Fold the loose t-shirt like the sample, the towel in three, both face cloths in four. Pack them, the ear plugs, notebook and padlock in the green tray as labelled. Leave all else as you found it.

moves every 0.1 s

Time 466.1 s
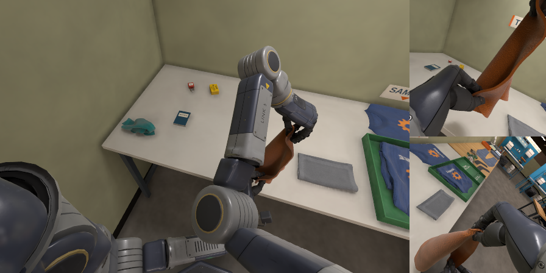C552 R565610339509600498597491478000t510539625i522550626m505554626r488547622l472549609e512592277 L553661330574539555545533417000t514463626i522449626m505449626r487453621l472451610e455633263 E518552

R503506493500500501500 L488496498503503510500
R504507492500500501500 L488497498502503510500
R504508492501501501500 L488497498502502510500
R505509492501501502500 L488497498503502510500
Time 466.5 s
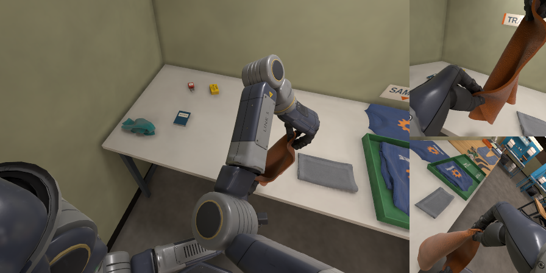C552 R567613337508600499597492477000t510539625i522550626m505554626r488547622l472549609e512595275 L547661330569548554536542417000t514463626i522449626m505449626r487453621l472451610e450633255 E518552

R505510493 L488497498503502510500
R505510493500500501500 L488497499502502510500
R504510493 L489497499502503510500
R504511492500500501500 L489497500503503510500
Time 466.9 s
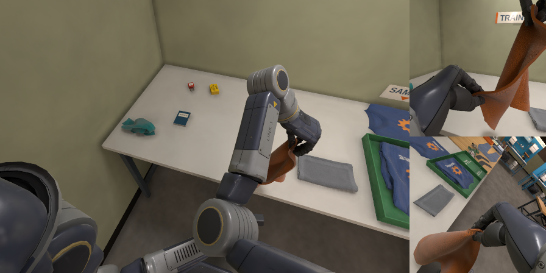C552 R569618334506600499597494477000t510539625i522550626m505554626r488547622l472549609e512598272 L542660330563557553525550417000t514463626i522449626m505449626r487453621l472451610e447632248 E518552

R504512492500501501500 L488497500503502510500
R504512493501501501500 L489497500502502510500
R503512494501500502500 L489497501502502510500
R503512494e499504495 L489497502502502510500
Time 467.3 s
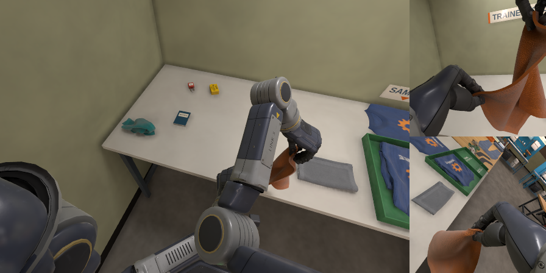C552 R570624332504600500597496477000t510539625i522550626m505554626r488547622l472549609e513601270 L536659331555564554514556418000t515463626i522449626m505449626r487453621l472451610e445631242 E518552

R503513494500500501500 L490498502502503510500
R502513494 L491498503500504510500
R502513494 L490498503499505510500e503497487
R503514494500500501500 L490498503499506509500
